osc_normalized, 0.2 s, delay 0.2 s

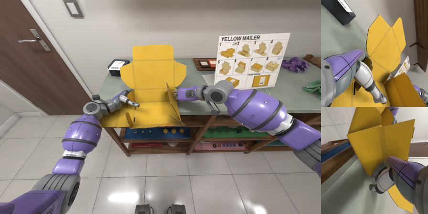R 580 -117 903, 72 -1 -69, -2 100 -3, 18, tips 15 29 124, 21 64 125, 4 61 125, -12 65 122. L 559 106 923, -1 -100 -5, -99 1 13, 96, tips 15 18 119, 22 -113 120, 4 -113 122, -12 -113 119. Base. Head 0 50. Camera 160 0 1316, 64 0 -77, 0 -100 0

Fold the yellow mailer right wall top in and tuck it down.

[-0.001, -0.002, -0.002, 0.007, -0.005, -0.006, 0.86, 0.001, 0.023, 0.000, 0.000, -0.022, 0.000, 0.001, -0.018, -0.001, 0.000, -0.016, 0.000, 0.000, 0.000, 0.000, 0.000, 0.000, 0.000, -1.00, 0.000, 0.000, 0.000, 0.000, 0.000, 0.000, 0.000, 0.000, 0.000, 0.000, 0.000, 0.000, 0.000, 0.000, 0.000, 0.000, 0.000]
